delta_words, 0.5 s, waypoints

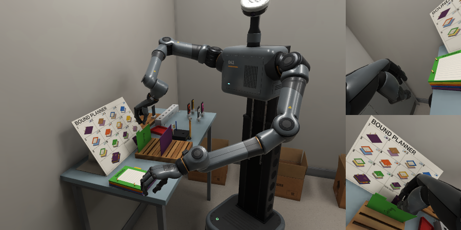R -190 462 1145, -5 100 -3, -91 -4 42, 6, tips 17 35 124, 25 58 125, 6 59 125, -13 40 67. L -112 561 710, -50 86 -4, 83 50 27, 26, tips 17 -26 124, 25 -68 125, 6 -68 125, -14 -68 121. Base. Camera 639, -2 35 94, 100 5 0

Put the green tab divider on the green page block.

R left 1 down 14 away 7 tipaway 4 ccw 7 tipleft 2 open 1t500500500i500500500m500500500r500500500 L right 0 close 1t500500500i500500500m500500500r500500500 B500500500
